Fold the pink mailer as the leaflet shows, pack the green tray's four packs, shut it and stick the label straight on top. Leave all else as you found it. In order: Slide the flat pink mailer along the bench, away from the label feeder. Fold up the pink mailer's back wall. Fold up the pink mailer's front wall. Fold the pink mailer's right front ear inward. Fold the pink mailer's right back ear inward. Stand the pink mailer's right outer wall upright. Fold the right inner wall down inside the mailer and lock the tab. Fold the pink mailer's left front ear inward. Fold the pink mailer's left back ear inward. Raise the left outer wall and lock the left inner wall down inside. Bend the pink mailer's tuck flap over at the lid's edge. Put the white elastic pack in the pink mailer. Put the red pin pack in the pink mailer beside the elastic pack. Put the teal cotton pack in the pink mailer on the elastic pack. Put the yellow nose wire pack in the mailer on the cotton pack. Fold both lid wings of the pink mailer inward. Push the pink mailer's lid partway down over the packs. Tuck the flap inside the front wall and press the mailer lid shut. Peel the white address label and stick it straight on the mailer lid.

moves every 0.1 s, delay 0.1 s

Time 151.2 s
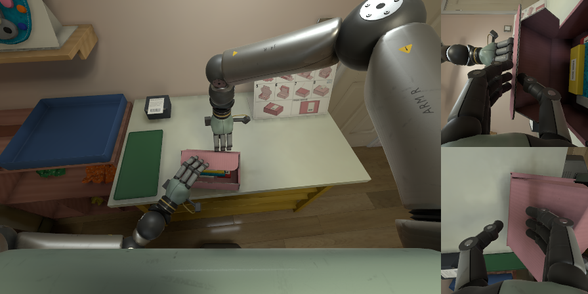C555 R500641350501600497513497401039t500471645i523528647m500528647r477528646e558532319 L483635322557490581500599512006t500513644i523489646m500489646r477489646e377607254 E500555

Rr500500501 Lt500494498i500504499m500504499r500504499
Lt500488494i500507497m500507497r500507497
Lt500488494i500507497m500507497r500508497
R501499499 Lt500489495r500508497
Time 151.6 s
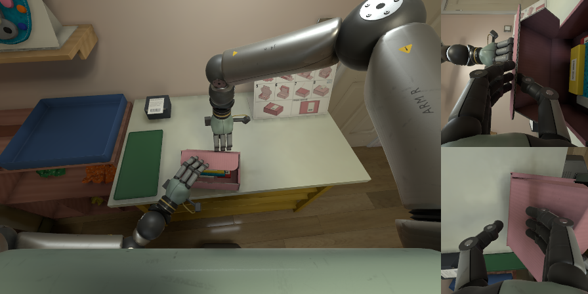C555 R500641350501600497513497401039t500471645i523528647m500528647r477527647e558532319 L483635322557490581500599512000t500508643i523493645m500492645r477491646e377607255 E500555

R501497501
R501496503
R499498503 L501501498501499500500
R497501502499500500500 L501504498502498500500
